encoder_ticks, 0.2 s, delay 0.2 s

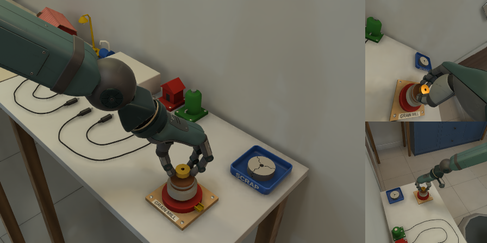R joints 1 21 105 16 0, 639 4 87, 0 0 -100, 100 -2 0, 24, tips 15 27 124, 24 65 126, 6 67 125. Torso joints 491. Base. Camera 510 -467 577, 21 76 -61, 97 -25 2
2060,2291,3245,2235,2049,24,15,27,124,24,65,126,6,67,125,491,0,0,2048

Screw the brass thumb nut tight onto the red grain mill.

2035,2275,3269,2227,2048,33,15,23,125,23,71,126,6,71,125,491,0,0,2048
